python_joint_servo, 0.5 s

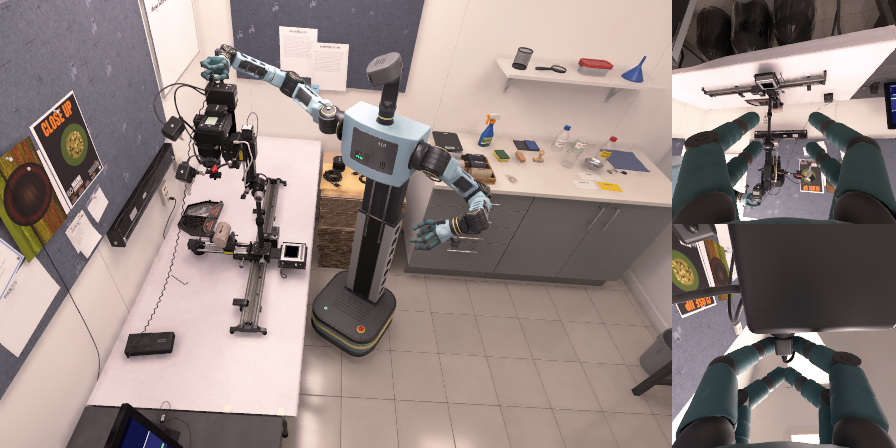R joints 76 114 -51 81 -6 64 29, 389 -544 861, 84 53 10, -53 84 3, 11, tips 18 -14 130, 19 13 130, -19 5 127, -19 -4 127. L joints -46 32 57 135 110 -94 -156, 266 299 461, 27 -74 -62, 94 34 0, 50, tips 19 33 131, 19 -33 131, -19 -33 131, -19 33 131. Torso joints 923. Base. Camera 1325 539 1461, -64 -35 -68, -55 83 8
right.servo_j([1.331, 1.987, -0.883, 1.406, -0.109, 1.111, 0.508])
right.gripper.move(0.011)
right.move_thumb(0.018, -0.014, 0.130)
right.move_index(0.019, 0.013, 0.130)
right.move_middle(-0.019, 0.005, 0.127)
right.move_ring(-0.019, -0.004, 0.127)
left.servo_j([-0.805, 0.564, 1.003, 2.365, 1.928, -1.634, -2.717])
left.gripper.move(0.050)
left.move_thumb(0.019, 0.033, 0.131)
left.move_index(0.019, -0.033, 0.131)
left.move_middle(-0.019, -0.033, 0.131)
left.move_ring(-0.019, 0.033, 0.131)
torso.move(0.923)
base.move(0.000, 0.000, 0.000)

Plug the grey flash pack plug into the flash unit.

right.servo_j([1.331, 1.987, -0.884, 1.406, -0.107, 1.110, 0.508])
right.gripper.move(0.000)
right.move_thumb(0.018, 0.016, 0.112)
right.move_index(0.019, -0.028, 0.098)
right.move_middle(-0.019, -0.026, 0.102)
right.move_ring(-0.019, 0.028, 0.100)
left.servo_j([-0.806, 0.562, 1.002, 2.364, 1.926, -1.634, -2.721])
left.move_middle(-0.019, -0.032, 0.131)
